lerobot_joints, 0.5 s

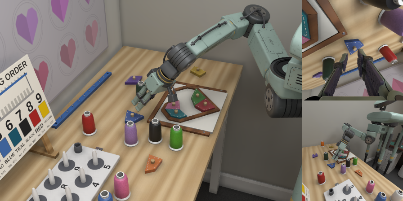R joints 55 104 -79 136 75 -75 100, 675 120 74, 55 14 -82, 16 95 27, 25. Torso joints 571. Base. Camera 41 964 829, 47 -67 -58, -83 -56 -2
{"j1.pos": 55.2, "j2.pos": 104.3, "j3.pos": -79.4, "j4.pos": 135.6, "j5.pos": 74.9, "j6.pos": -74.6, "j7.pos": 100.3, "grip.pos": 21, "t1.pos": 570.6, "forward.pos": 0.0, "left.pos": 0.0, "turn_left.pos": 0.0}

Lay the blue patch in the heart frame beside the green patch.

{"j1.pos": 53.3, "j2.pos": 103.2, "j3.pos": -79.6, "j4.pos": 133.9, "j5.pos": 74.5, "j6.pos": -74.8, "j7.pos": 105.9, "grip.pos": 21, "t1.pos": 570.3, "forward.pos": 0.0, "left.pos": 0.0, "turn_left.pos": 0.0}
